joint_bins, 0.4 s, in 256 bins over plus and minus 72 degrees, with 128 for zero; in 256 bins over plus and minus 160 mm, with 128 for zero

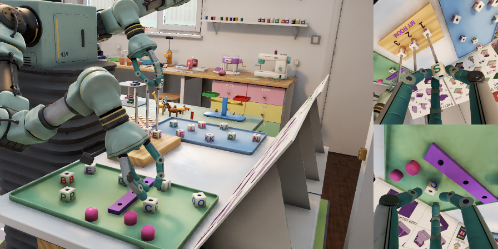R joints 38 30 -9 91 73 -114 -52, 622 -359 56, 49 9 -87, -17 99 0, 33, tips 0 -39 147, 15 8 146, -15 9 147. L joints 115 12 -103 126 107 -97 55, 437 -10 228, 50 -1 -86, 2 100 -1, 22, tips 0 30 148, 11 -7 148, -11 -7 148. Torso joints 343. Base. Camera 959 -946 395, -38 88 -28, 91 41 5

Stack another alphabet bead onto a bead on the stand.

127 127 127 124 123 135 122 59 128 128 128 128 128 128 128 128 128 116 128 123 131 112 127 134 12 128 128 128 128 128 128 128 128 128 128 128 128 128
